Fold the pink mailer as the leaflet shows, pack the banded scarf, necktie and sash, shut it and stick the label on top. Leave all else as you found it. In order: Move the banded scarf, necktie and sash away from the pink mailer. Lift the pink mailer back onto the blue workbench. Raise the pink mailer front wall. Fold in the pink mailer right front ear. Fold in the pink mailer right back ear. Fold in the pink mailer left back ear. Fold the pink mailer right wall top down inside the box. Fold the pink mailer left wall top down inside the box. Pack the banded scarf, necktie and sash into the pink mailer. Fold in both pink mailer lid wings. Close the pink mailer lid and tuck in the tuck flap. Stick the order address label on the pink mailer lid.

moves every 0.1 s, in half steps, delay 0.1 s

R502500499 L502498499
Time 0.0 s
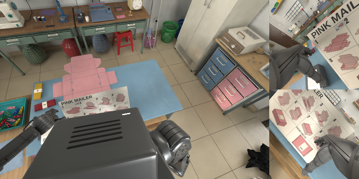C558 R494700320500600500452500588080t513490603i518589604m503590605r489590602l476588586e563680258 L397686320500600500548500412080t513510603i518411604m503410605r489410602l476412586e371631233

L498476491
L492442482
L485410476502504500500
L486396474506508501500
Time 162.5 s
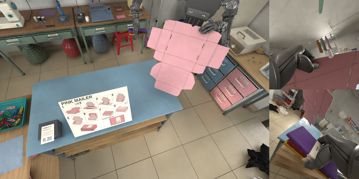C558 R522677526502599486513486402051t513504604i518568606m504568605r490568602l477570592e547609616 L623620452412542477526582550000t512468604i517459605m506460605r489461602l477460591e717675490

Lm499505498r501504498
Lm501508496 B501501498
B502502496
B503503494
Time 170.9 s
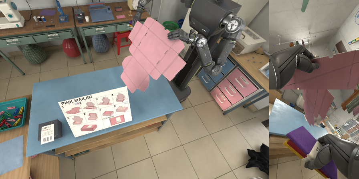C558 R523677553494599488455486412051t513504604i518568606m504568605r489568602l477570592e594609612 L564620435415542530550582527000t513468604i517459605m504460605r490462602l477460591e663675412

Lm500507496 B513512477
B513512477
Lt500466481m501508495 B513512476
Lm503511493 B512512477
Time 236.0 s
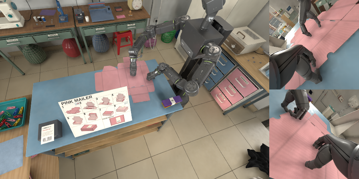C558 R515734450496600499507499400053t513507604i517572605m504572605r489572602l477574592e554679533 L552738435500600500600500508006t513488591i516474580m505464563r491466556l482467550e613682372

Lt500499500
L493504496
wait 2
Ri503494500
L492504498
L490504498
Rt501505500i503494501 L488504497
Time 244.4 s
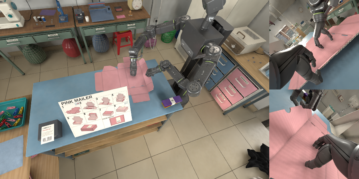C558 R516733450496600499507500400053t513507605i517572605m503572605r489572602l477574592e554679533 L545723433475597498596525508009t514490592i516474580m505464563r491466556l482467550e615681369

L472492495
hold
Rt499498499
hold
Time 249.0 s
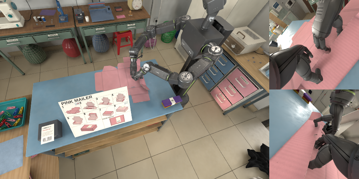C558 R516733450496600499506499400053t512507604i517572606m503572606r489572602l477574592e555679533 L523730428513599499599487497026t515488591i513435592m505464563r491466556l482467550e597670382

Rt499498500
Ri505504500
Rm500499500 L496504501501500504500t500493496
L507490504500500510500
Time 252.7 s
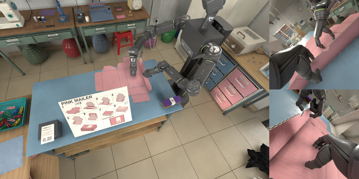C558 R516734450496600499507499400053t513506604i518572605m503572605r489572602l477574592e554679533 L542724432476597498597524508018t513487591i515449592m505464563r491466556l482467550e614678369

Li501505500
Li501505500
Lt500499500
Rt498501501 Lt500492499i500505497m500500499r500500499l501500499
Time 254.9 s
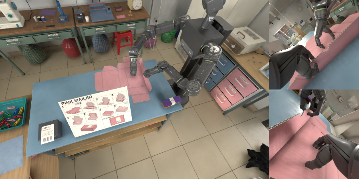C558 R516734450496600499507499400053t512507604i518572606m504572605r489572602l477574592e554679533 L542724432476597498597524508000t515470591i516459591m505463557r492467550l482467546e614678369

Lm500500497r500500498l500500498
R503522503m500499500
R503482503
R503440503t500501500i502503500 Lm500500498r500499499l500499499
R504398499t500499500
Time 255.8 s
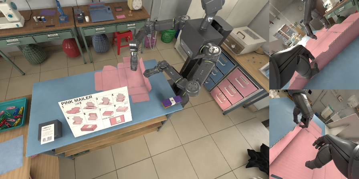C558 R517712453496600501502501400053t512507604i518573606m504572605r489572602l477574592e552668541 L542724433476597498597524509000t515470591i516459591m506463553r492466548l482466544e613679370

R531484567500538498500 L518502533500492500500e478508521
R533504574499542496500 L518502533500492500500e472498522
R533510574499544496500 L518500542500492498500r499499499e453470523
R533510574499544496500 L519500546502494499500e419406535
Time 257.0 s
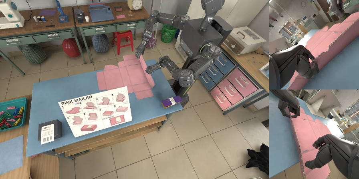C558 R533714490502600502433502426052t512507604i517572606m504572605r489572602l477574592e569665579 L547725442476597495595524517000t515470591i516459591m506462552r491464547l482465543e597660379

R510502517
hold
hold
hold
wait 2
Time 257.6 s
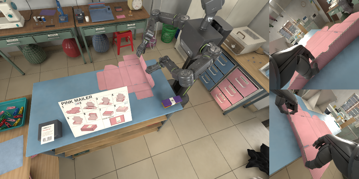C558 R534714492502600502430503429052t512507604i517572606m504572605r489572602l477574592e570665581 L547725442476597495595524517000t515470591i516459591m506462552r491464547l482465543e597660379

R501500496
hold
hold
R502500499500502500500
hold
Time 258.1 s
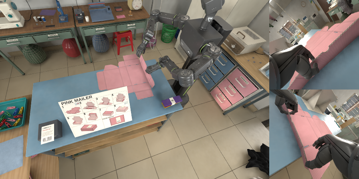C558 R534715492502600502429503429052t512507604i517572606m504572605r489572602l477574592e570665580 L547725442476597495595524517000t515470591i516459591m506462552r491464547l482465543e597660379

hold
Rl500502499
Rt501498500i500502500m500497499
Rt500494501i498507501m500483493r500492499l500497500
Rt500488500i497513500m501470478r501473487l502478499
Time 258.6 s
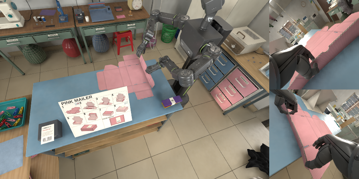C558 R534715492502600502429503430053t513505605i517575606m504566603r489571602l477573592e570665580 L547725442476597495595524517000t515470591i516459591m506462552r491464547l482465543e597660379

Rt500486499i496513498m501470466r502463467l505461482
Rt500489498i498509498m499483467r502473460l505464463
Ri496507497m500492479r501488471l501484462
Rm501498495r501498488l500499478
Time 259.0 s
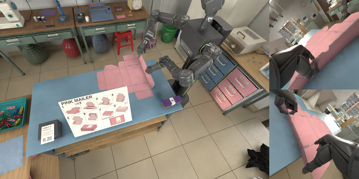C558 R534715492502600502429503430059t512491604i514587604m504537566r491534562l482531560e570665580 L547725442476597495595524517000t515470591i516459591m506462552r491464547l482465543e597660379

Rm501499497l500502492
Rr500501496l501500496
hold
hold
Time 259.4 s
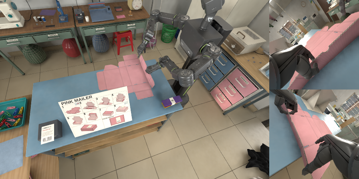C558 R534715492502600502429503430060t512490603i513589603m505536563r492534557l482533551e570665580 L547725442476597495595524517000t515470591i516459591m506462552r491464547l482465543e597660379

hold
hold
Lt502478484i505520481
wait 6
R502500500t500507501i499493501 Lt501483490i503515488
R504502501500502502500t501511498i500486494 Lt500495498i501505497
R504504501t500514493i500483488 Lt500501500i500499500
R504504499498504501500t500513487i500487488 L502494499t500502500
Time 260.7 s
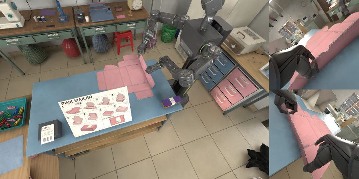C558 R534715492502600502429502430045t513499603i513577601m505536563r492534556l482532550e570665580 L547725442476597495595524517000t515471591i516459591m506462552r491464547l482465543e597660379

R504504499t500510489i500492493 L499462498500504498500t500502500i499498501e499460498
R504504499500504502500t500505494i501497498 L493428496499512498500t500502500i499498501e502426490
R506504500499504504500t500503497i500498499 L485430494499524496500t500506500i499492501m500500502r500500501l500500501e513420483
R506504500t500502499i501496499r500500499 L481458493498534493500t500511500i499486500m500501504r500501503l500501503e523446475
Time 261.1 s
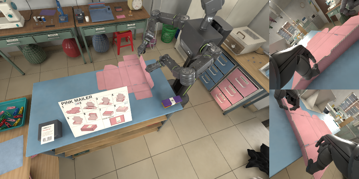C558 R534716492501600501427501432028t513511591i513567592m505536563r492534556l482532550e571666581 L546718442477597496596523513001t515473591i516456592m506462552r491464547l482465543e597655378

Rt500507498i501492498m500500498r500500498l500501499 L476486490496542491500t499513499i498483499m500503505e528472470
Rt500502500i500499500m500500499r500500499l500501500 L472496489496544491500t498514501i498482499m500501506r500501505l501501504
Ri499503501 L470498488498546491500t498515507i498482503m500500505l500500503
R502500500m500500501r500500501l500500501 L472500489498546491500i499487505m500499504r500500503
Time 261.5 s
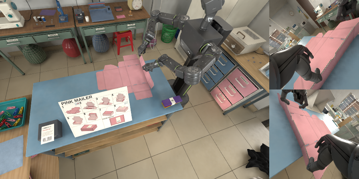C558 R535716492500600500427500432022t513515590i514562591m505536562r492534555l482533549e571667581 L542715440482598498598518489026t513489592i514436592m506464559r491466551l482466547e601647374

R502500500 L472498489498546491500t499505503l500500501
L474498489498546491500t500500499r500500502l501500501
L472498489498546493500m500500501
L474498489498546493500
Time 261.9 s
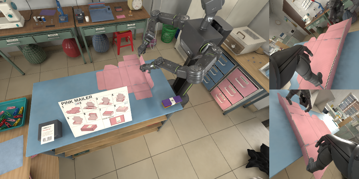C558 R535717492500600500427500432024t513514591i513565591m505536562r492534556l482533550e571666581 L537715439488599501592512463038t513496596i513426597m506463562r491465554l482466549e603643373

L473500491496546491500l500500501e476442539
L472498489496544491500r500501501e471440549
L469496490496542493500l500501501e474468539
L469494492497538495500e485522509
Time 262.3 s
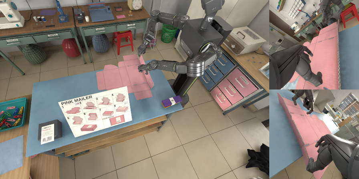C558 R535717492500600500427500432024t513514591i513565591m505536562r492534556l482533550e571666581 L532715437494600501579506439038t513495596i513426597m506463562r491466555l482466550e600634378

L471496493497540495500e493572486
L475500492498544491500e494594484
L480522489500542492500e488592497
L484550492500536494500
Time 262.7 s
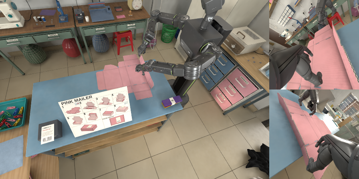C558 R535717492500600500427500432024t513514591i513565591m505536562r492534556l482533550e571666581 L527715436498600500562501422038t513495596i513426597m506463562r491466556l482467550e598640378

L488586497499524496500
L494610499
L500594498
L504556499
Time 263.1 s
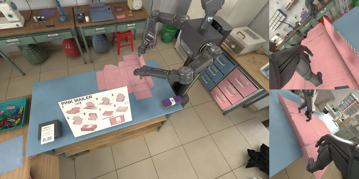C558 R535717492500600500427500432024t513514591i513565591m505536562r492534556l482533550e571666581 L525732435502600500551499414038t513495596i513426597m506463562r491466556l482467550e594659382

hold
L504502501500500502500
hold
hold
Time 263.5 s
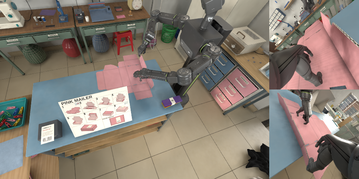C558 R535717492500600500427500432024t513514591i513565591m505536562r492534556l482533550e571666581 L525734435501600500551499414038t513495596i513426597m506463562r491466556l482467550e594660382

L502504499
L502508499
L502514499
L502514500
L502516500
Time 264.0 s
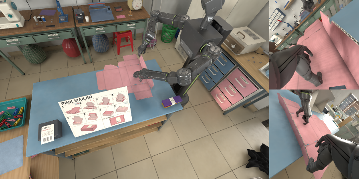C558 R535717492500600500427500432024t513514591i513565591m505536562r492534556l482533550e571666581 L525736435500600500551500414038t513495596i513426596m506463562r491466556l482467550e594662382

L502520500
L502522500
L502524500t500500501
Li499500501
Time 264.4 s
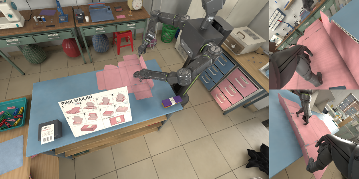C558 R535716492500600500427500432024t513514591i513565591m505536562r492534556l482533550e571666581 L525736435500600500551500414038t513496595i513426596m506463562r491466556l482467550e594662383

L504524499i499500502
hold
hold
R501524496500502500500 L502524499t500499502
R504550493500504500500 L502528499i500499502
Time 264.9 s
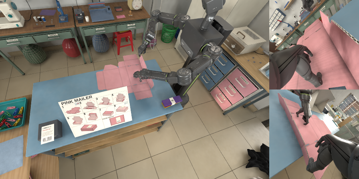C558 R535716492500600500427500432024t513514591i513565591m505536562r492534556l482533550e571666581 L525736435500600500551500414038t512496595i512426596m506463562r491466556l482467550e594662383

R505570489
R501570488 Li500498502
R479544493500492500500
R458514496500482498500 Li499498503
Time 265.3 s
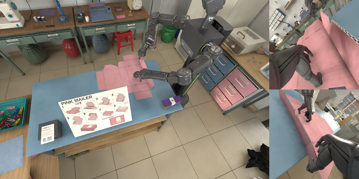C558 R536726491500600500425500433025t513514591i513565591m505536562r492534556l482533550e571671579 L525736435500600500551500414039t512496595i513427596m506463562r491466556l482467550e594663383

R444490492500470498500 Lt500498503
R445484482503462497500
R451482471503458497500e466476465
R458484461505456497500 Lt501497502i500496502
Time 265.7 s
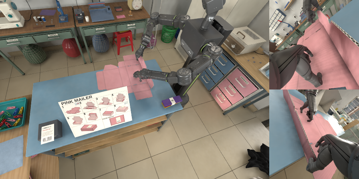C558 R528727489501600501439502421025t513513591i513565591m505536562r492534556l482533550e567669575 L525736435499600500551500414039t512497596i512427597m506463562r491466556l482467550e594663383

R468486453505454497500
R476488447505454497500
R487490443505454497500 Li500495502
R494492441504458499500t500500499 L505528497t501497502
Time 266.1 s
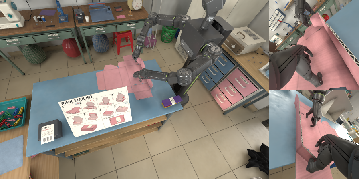C558 R523725483502600504459505409025t513513591i513565591m505536562r492534556l482533550e562668568 L524736435499600500551500414038t513496596i513427597m506463562r491466556l482467550e594663383

R501496436506478500500
R508500434506500500500
R520506435507522498500 Li499495502
R533510440507536498500 Lt500497502
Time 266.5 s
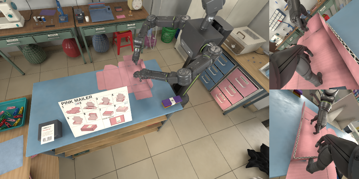C558 R523724473502600508474508404026t513513590i513565591m505536562r492534556l482533550e557668558 L525736435500600500551500414038t513496596i513427597m506463562r491466556l482467550e594662383

R547516454507542498500e488500464
R551516468507542498500t501501500 L502528499i499495501
R537514483504530499500t502501500
Lt501497502
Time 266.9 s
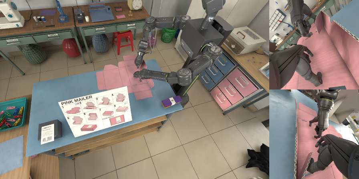C558 R530726464506599511454513412025t513513590i513565591m505536562r492534556l482533550e554668552 L525736435500600500551500414038t513495596i513426597m506463562r491466556l482467550e594662383

R505504497 Li499495501
hold
hold
hold
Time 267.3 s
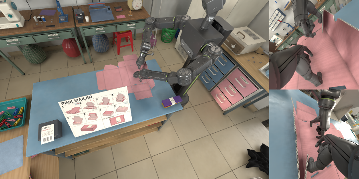C558 R533727463507599512448514416025t514514590i513565591m505536562r492534556l482533550e554669551 L525736435500600500551500414038t513495596i513426597m506463562r491466556l482467550e594662383

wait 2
R496502499 Lt501498501
R494504500
Rt500499500
Lt500498502
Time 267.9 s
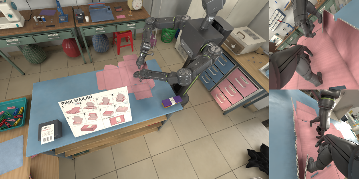C558 R532727463507599512448514416025t514514590i513565591m505536562r492534556l482533550e554669551 L525736435500600500551500414038t513495596i513426596m506463562r491466556l482467550e594663383

hold
hold
hold
R480494507498488500500
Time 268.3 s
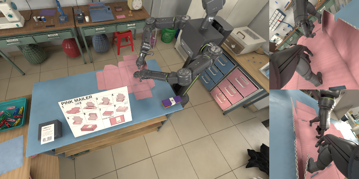C558 R532727463507599512448514416025t514513590i513565591m505536562r492534556l482533550e554669551 L525736435500600500551500414038t513495596i513426596m506463562r491466556l482467550e594663383

R461488517498474501500t501500500
R450484529496464501500
R453486540493460502500
R463490550491460502500t499500500
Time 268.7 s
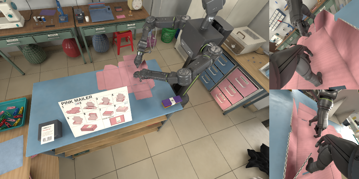C558 R526725466505599511461512409025t514513590i513565591m505536562r492534556l482533550e555668552 L525736435500600500551500414038t513495596i513426596m506463562r491466556l482467550e594663383

R472488555491462502500
R477458544493474502500 Li498495502
R473426526494486507500
R450426518488496516500
